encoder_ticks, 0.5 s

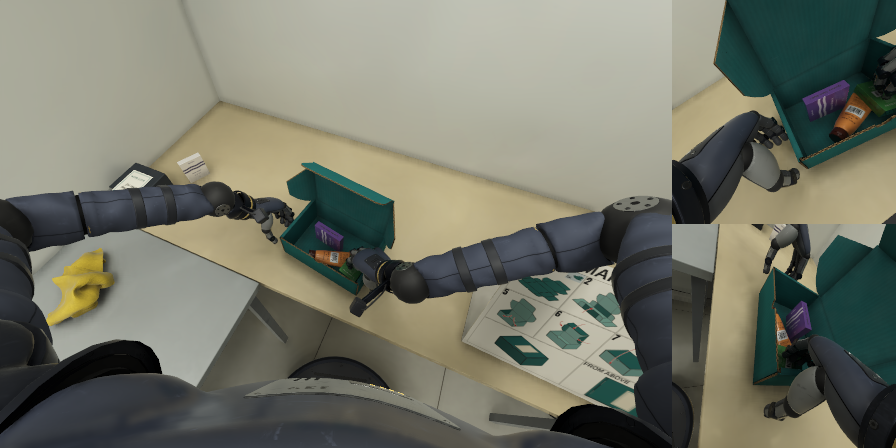R joints 69 27 -125 112 7 -50 90, 382 -26 45, 0 0 -100, 78 63 0, 78, tips 14 0 125, 21 93 125, 4 93 125, -13 94 122, -27 94 107. L joints 57 55 -95 96 66 -28 28, 484 202 63, -20 -19 -96, -89 44 10, 47, tips 15 -16 124, 21 -77 125, 4 -78 126, -12 -79 121, -27 -80 109. Torso joints 823. Base. Head 7 58. Camera 118 8 720, 53 7 -85, 12 -99 0
2839,2359,623,3324,2124,1478,3067,78,14,0,125,21,93,125,4,93,125,-13,94,122,-27,94,107,2699,2677,973,3141,2795,1734,2361,47,15,-16,124,21,-77,125,4,-78,126,-12,-79,121,-27,-80,109,823,0,0,2048,2128,2708

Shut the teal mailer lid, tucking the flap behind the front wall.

2841,2342,629,3305,2143,1483,3060,79,15,0,125,21,94,125,4,93,125,-13,93,122,-27,95,107,2699,2676,972,3140,2797,1734,2360,47,15,-16,124,21,-78,125,4,-78,126,-12,-79,121,-27,-80,109,823,0,0,2048,2128,2708
